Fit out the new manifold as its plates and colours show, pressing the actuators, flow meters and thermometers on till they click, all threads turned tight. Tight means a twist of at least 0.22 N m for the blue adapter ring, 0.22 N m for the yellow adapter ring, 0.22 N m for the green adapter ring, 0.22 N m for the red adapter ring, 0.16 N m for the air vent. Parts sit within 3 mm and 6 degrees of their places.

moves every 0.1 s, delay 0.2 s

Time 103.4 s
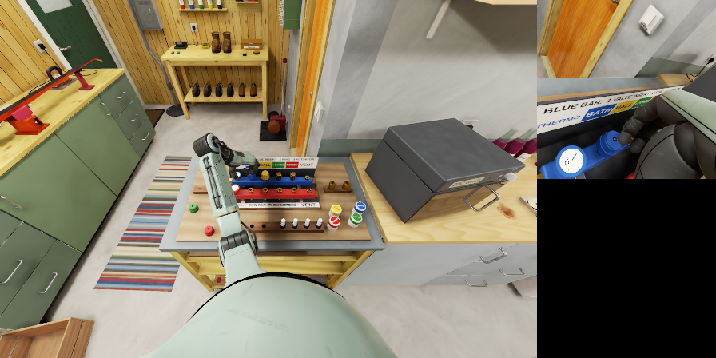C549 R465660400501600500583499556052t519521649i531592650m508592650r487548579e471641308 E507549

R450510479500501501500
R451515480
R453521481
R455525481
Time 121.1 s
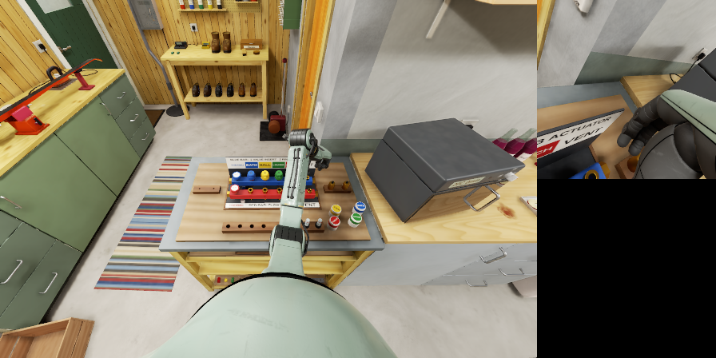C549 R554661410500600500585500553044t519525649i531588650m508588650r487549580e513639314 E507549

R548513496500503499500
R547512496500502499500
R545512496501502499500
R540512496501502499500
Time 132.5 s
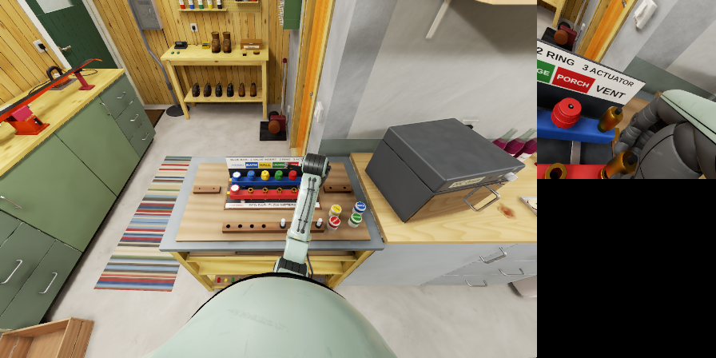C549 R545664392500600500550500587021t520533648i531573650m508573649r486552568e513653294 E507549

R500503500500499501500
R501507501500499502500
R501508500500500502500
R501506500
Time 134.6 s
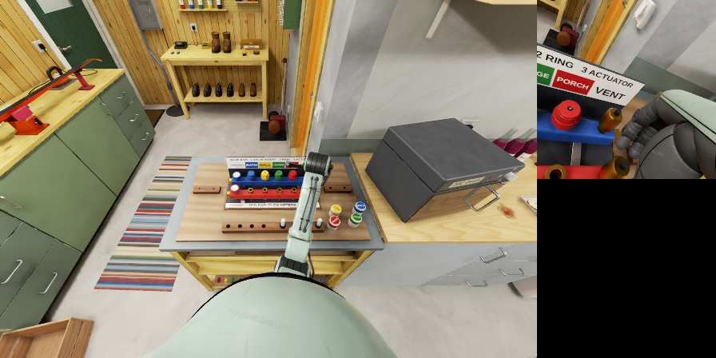C549 R545661392498600500550501587042t519524649i531585650m508585649r486551573e514651297 E507549

R498491473r500498504
R498496466r500499502
R499502467
R499507472
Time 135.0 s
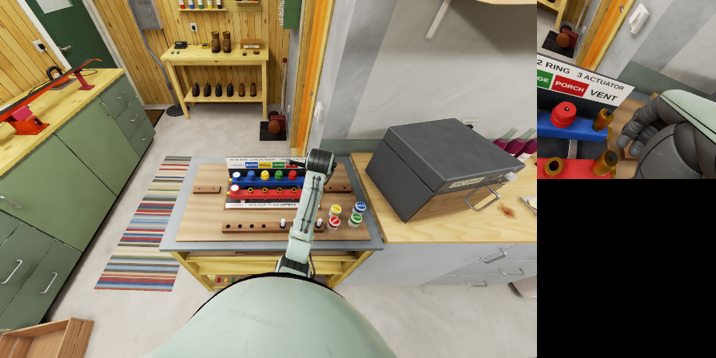C549 R544655384498600500550501587040t520526649i531586650m508585650r487548579e513654291 E507549

R499508479
R499505485
R499503492
hold
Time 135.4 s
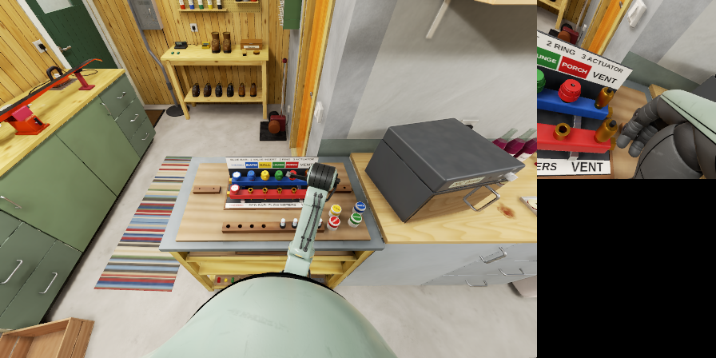C549 R544657373498600500549501587040t520526649i531586650m508585650r487548580e512658283 E507549

hold
hold
Rt505502501i500505500m500501501
Rt534519497i502527499m500516504r500499508
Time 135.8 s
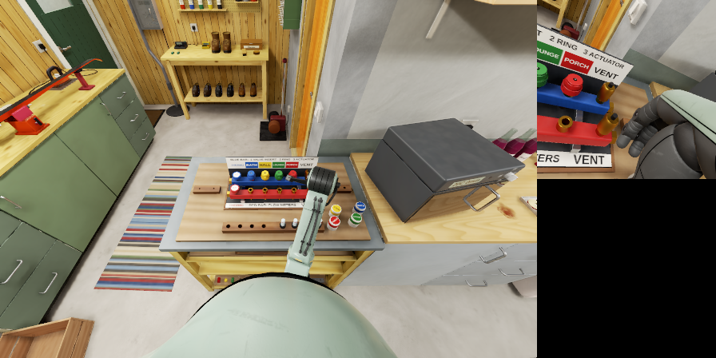C549 R544658371498600500549501587040t520526649i531586650m508585650r487548580e512658283 E507549

Rt557543483i503553491m500547503r498510539
Rt555564462i503572471m499570490r494559563
Rt522571449i501554469m498570474r491611535
Rt492557456i500526480m498543477r493611493
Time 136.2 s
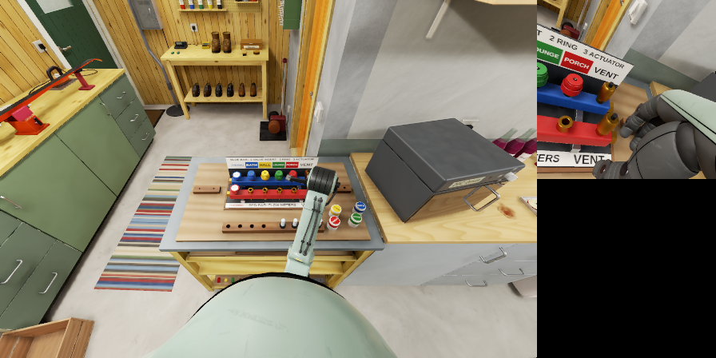C549 R544658371498600500550501587050t569555640i534628646m508620655r486551608e512658283 E507549

Rt484531475i500508492r497565472
Rt491510493i500501499m499502498
Rt498494508i501491509m500470517r501495504
Rt492486517i503482515m500405513r504436526
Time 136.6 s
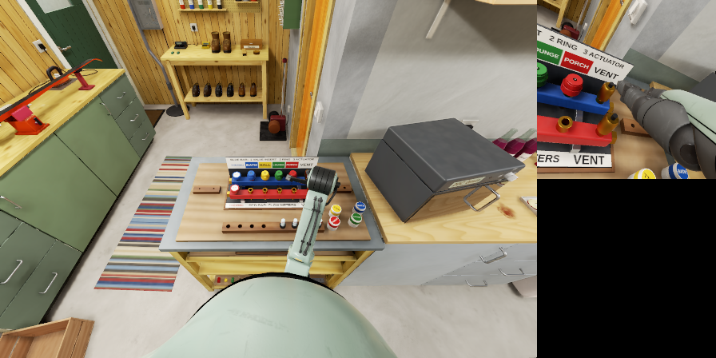C549 R544658371498600500550501587032t573622589i534669619m506677630r477671620e512658283 E507549

Rt481479520i503470522m501380465r508385497
Rt471479515i502476515m501414433r508392445
Rt478486508m501470443r504445430
Rt489493502i499492503
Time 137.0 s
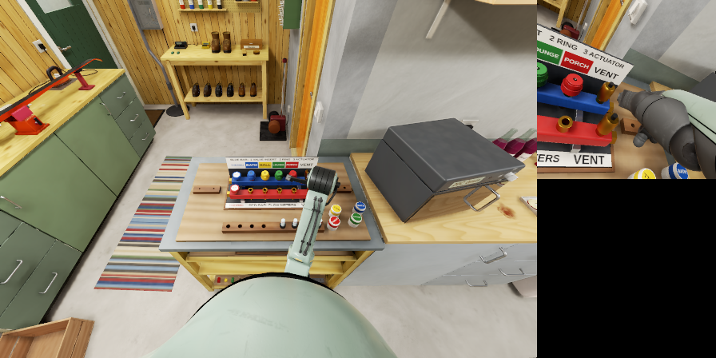C549 R544658371498600500549501587000t558604610i537644639m506559621r485572635e512658283 E507549

Rt497497500m500500492
Rm500501494r500501493
R501501498498498501500t500498500i500499501
R502504495494495502500t500499500
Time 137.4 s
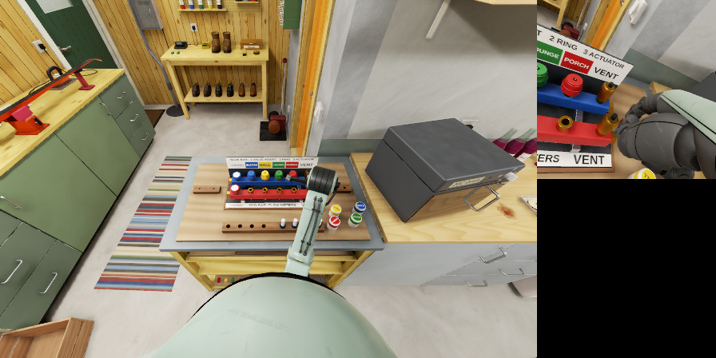C549 R544658371498600500549501587000t542594613i537632645m507548580r487544576e512658283 E507549

R502509493491492503500
R502515492490490504500
R496514496492492503500
R484507503496497501500
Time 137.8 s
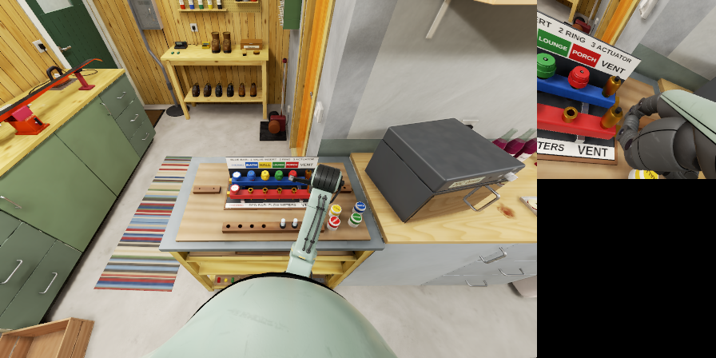C549 R544661369495599490541511590000t541593613i537632645m507548577r487545571e515657285 E507549

R479501511
R482500518
R493500522i502503498
R506500523i503508497
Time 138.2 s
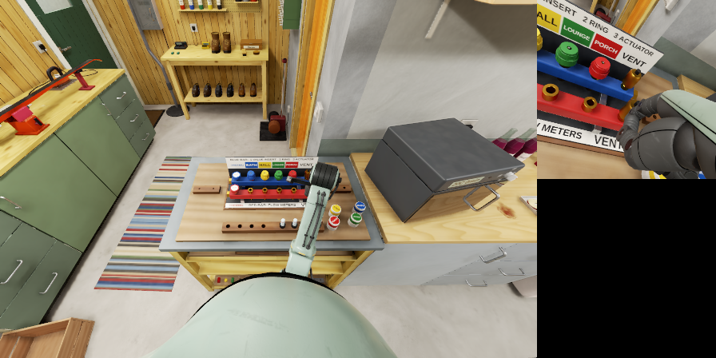C549 R538664370494598484537517591000t541593613i535627647m507548577r487545571e513656288 E507549

R516500517i501507497
R523499506i499508497
R523499494i498505498
R517499484i497501500
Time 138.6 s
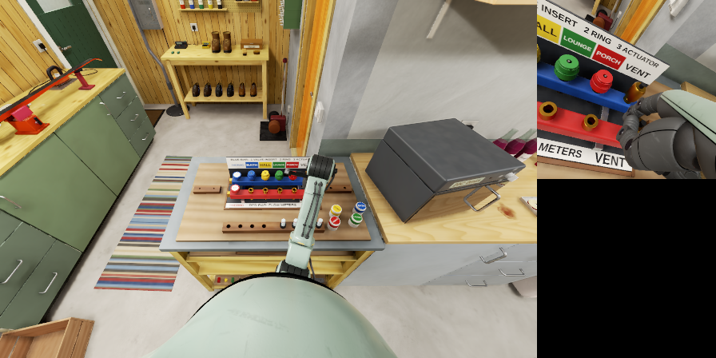C549 R541664377494598483535518592000t541593613i540632645m507548577r487545571e516653292 E507549

R507499479i497500500
R495500479
R485500485i499497501
R477500495i501496502
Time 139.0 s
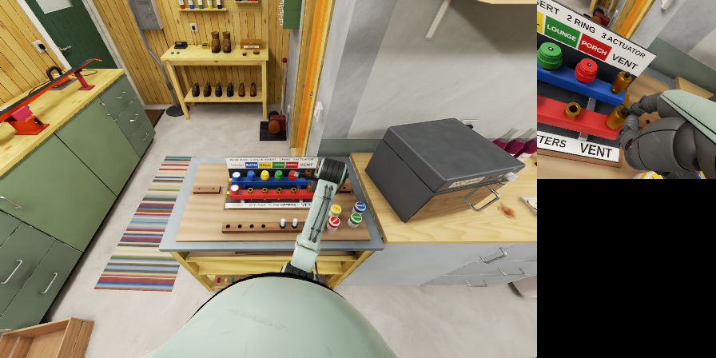C549 R546664371494599484537517591000t541593613i536639642m507548577r487545571e515655288 E507549

R476500506i502496502
R480501517i507495502
R487502524i511496502
R498503527499495501500i513503500
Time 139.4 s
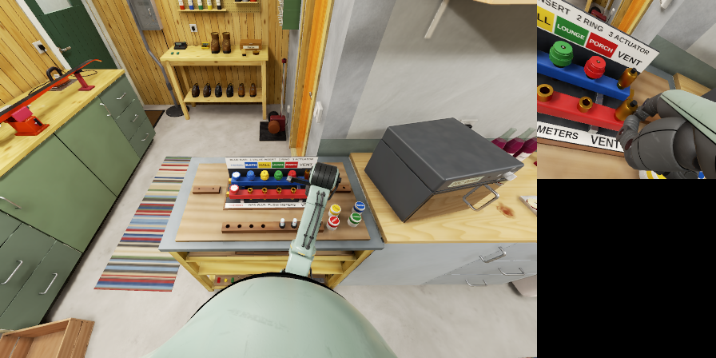C549 R539663370494599485540516590000t541593613i524630645m507548577r487545571e512656288 E507549

R513503522i508509498
R525502510i506511496
R526500494i504511496
R519499482i499507498
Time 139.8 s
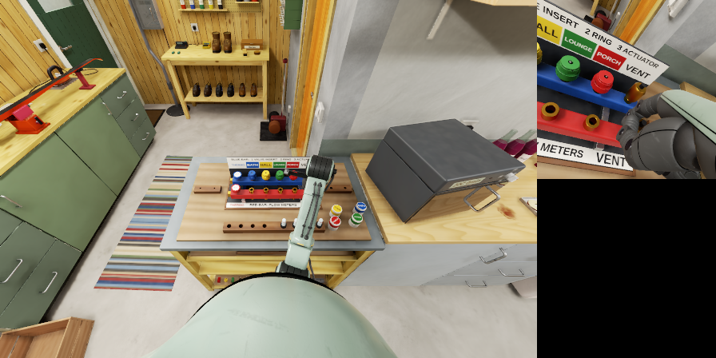C549 R541664377494598484536517592000t541593613i540625647m507548577r487545571e516653292 E507549

R507499478
R495499478i496497502
R484500484i498493503
R476500493i501491504
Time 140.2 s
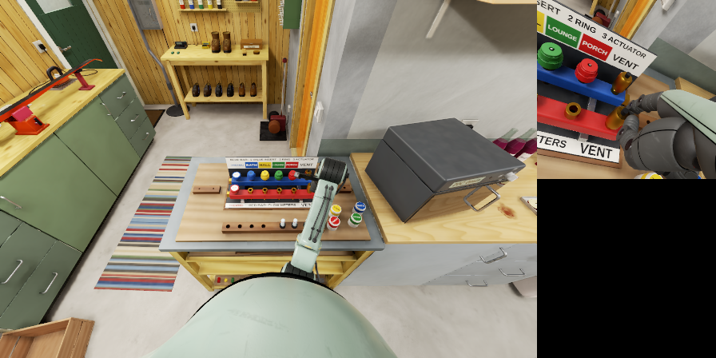C549 R546664372494599484536517592000t541593613i540643640m507548577r487545571e516655288 E507549

R474500505i504490504
R477501517i506492503
R486503525i510495502
R501503527i507501500
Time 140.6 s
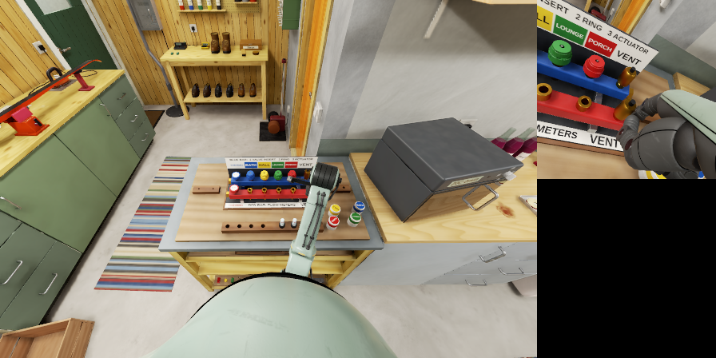C549 R539664371494599485540516590000t541593613i528628646m507548577r487545571e511656289 E507549

R516501519i507505499
R525500505i504504499
R524499493i502504499
R517498484i497503499
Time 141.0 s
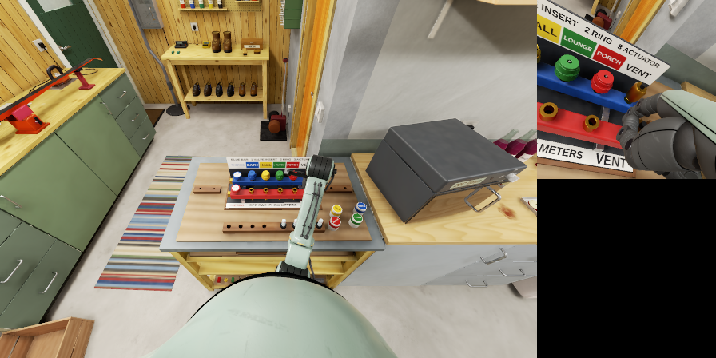C549 R541665377494598483536518592000t541593613i543627647m507548577r487545571e515653292 E507549

R507499477i494500500
R497500472i494492503
R493499476i496488505
R493499487i499488505
